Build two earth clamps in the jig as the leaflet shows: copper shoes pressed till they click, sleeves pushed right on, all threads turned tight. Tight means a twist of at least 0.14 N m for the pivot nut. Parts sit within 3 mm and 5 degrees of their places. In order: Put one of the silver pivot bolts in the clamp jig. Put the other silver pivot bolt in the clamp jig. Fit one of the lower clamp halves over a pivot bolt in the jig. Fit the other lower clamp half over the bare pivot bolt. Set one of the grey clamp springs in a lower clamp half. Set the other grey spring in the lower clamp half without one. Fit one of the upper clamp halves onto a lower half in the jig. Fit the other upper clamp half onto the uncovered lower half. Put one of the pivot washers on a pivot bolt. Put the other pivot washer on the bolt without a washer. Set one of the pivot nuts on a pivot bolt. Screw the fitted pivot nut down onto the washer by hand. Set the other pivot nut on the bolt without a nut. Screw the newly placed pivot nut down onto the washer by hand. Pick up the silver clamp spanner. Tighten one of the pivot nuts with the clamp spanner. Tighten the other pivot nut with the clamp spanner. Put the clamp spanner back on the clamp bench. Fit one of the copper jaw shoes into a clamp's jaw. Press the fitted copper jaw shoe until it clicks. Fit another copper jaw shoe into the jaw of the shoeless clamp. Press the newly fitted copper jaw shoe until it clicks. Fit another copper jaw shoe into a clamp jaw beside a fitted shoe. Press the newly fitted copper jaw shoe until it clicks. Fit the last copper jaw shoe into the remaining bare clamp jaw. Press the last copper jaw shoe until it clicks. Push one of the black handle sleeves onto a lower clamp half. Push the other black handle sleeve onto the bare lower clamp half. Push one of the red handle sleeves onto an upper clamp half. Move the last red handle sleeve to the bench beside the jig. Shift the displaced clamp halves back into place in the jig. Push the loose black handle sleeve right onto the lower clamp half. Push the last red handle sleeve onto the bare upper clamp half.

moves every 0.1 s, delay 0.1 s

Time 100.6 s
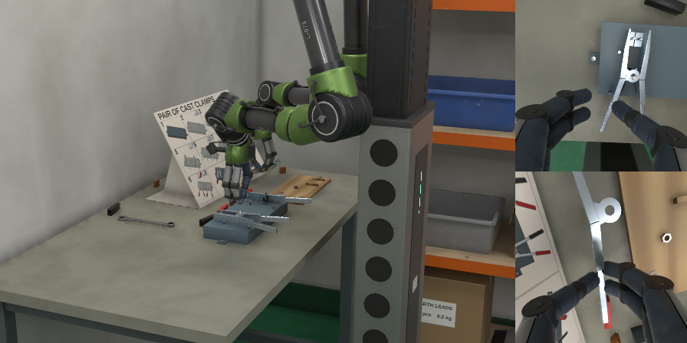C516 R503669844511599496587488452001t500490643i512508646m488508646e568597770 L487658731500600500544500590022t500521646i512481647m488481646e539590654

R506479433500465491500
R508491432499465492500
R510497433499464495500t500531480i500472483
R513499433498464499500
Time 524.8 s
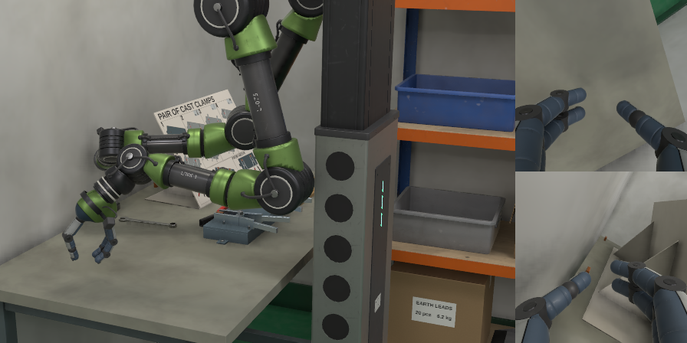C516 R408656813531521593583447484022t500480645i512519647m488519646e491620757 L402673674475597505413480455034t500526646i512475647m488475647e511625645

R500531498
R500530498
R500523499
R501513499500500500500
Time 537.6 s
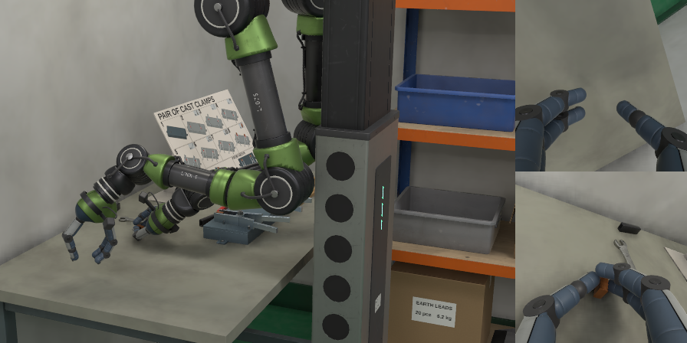C516 R422684749440541569547448572003t500489645i512504643m488513646e538629759 L402674674475597505413480455034t500526646i512475647m488475647e511625645

Rt500493501i500511503
Ri500510502m500502500
hold
Ri500503501
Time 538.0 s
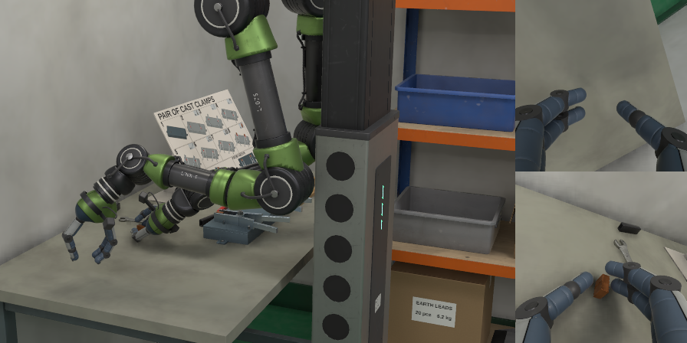C516 R422684749440541569547448572018t500482645i512515646m488518646e538629759 L402674674475597505413480455034t500526646i512475647m488475647e511625645

R501498499i500502501
R501495499
R503491497
R505488496
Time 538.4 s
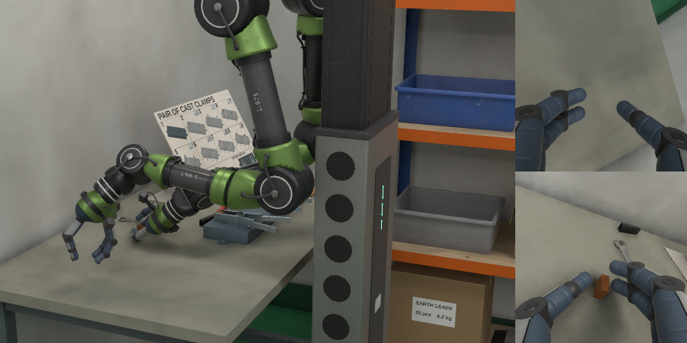C516 R422683748440541569547448572019t500481645i512518647m488518646e538629760 L402674674475597505413480455034t500526646i512475647m488475647e511625645

R507484494
R508482493
R508481493
R507483494
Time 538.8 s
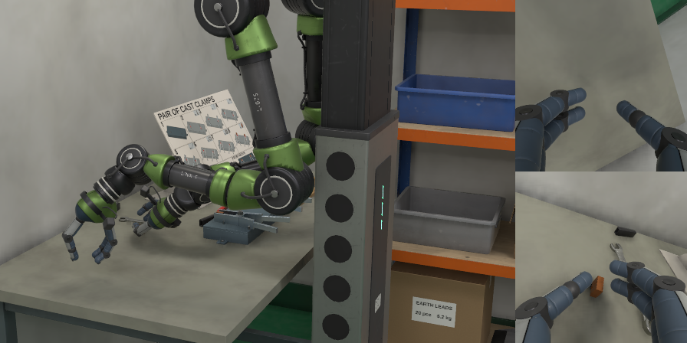C516 R424677746440541569547448572019t500481646i512518647m488518646e540629761 L402674674475597505413480455034t500526646i512475647m488475647e511625645

R505489496
hold
hold
hold
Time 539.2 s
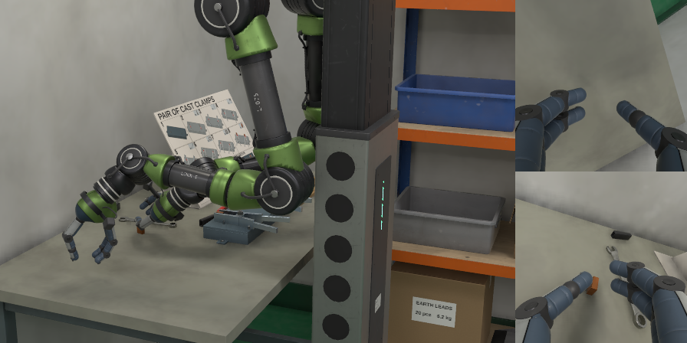C516 R425675745440541569547448572019t500481646i512518647m488518646e540629761 L402674674475597505413480455034t500526646i512475647m488475647e511625645

R503491507495501499500 L503493510500503499500t500499500i500501500m500501500
R506480515490502498500 L506488523499508497500
R511465530481504495500 L511488543499514495500
R516453542474506493500 L515493559498520493500
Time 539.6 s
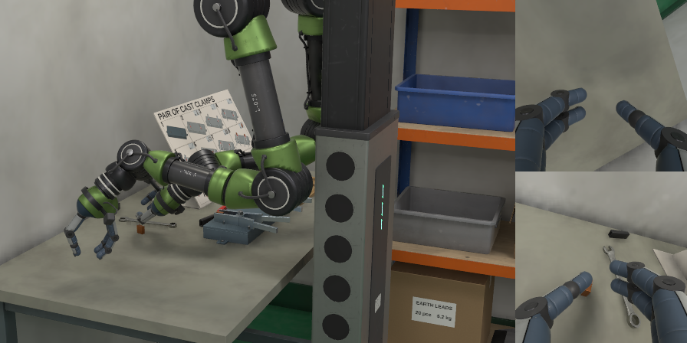C516 R427670749443550565547455576019t500481646i512518647m488518646e545628763 L403671680478597506409482462032t500525646i512476647m488476646e508626644

R519445550468507491500 L518497570499524492500
R520443553466508490500 L519499574499526491500
R519445553465508490500 L519499576500526490500
R519451554465509489500 L519499576501526490500
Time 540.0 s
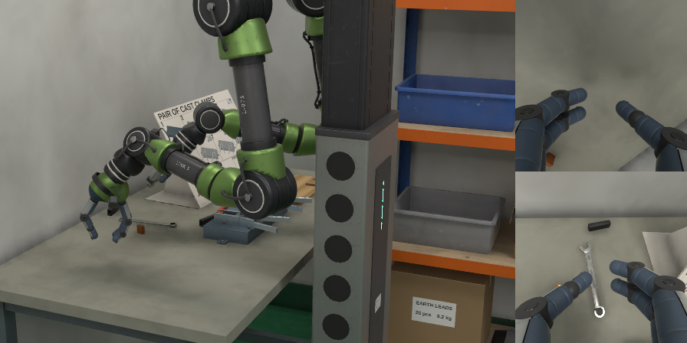C516 R435650769457580541552485584019t500481646i512518647m488518646e551627756 L411670708491599509401492493032t500525646i512476647m488476646e497628645

R519465554466510488500 L519499577502526491500
R519479553468510487500 L519499577503527491500
R516490544475508488500 L520499577504526492500
R512496533482506490500 L519499575505525492500
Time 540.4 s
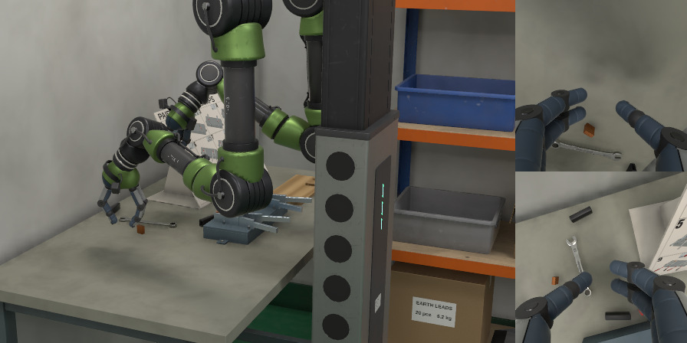C516 R441643785471595513560507580019t500481646i512518647m488518646e537629753 L418670734505599512403502524032t500525646i512476647m488476646e486629654

R507499518490504493500 L517499565505522493500
R504499508 L514500551504518495500
L509505531503511497500
L505510514
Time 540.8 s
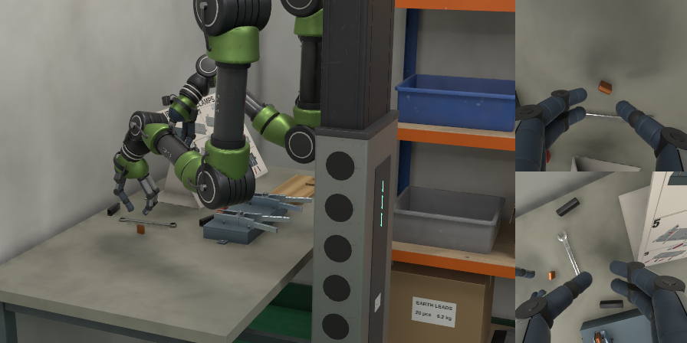C516 R442643788475597508562510578019t500481646i512518647m488518646e532629756 L423671750512598514409506541032t500525646i512476647m488476646e479629664

L502509504
hold
hold
L500500499
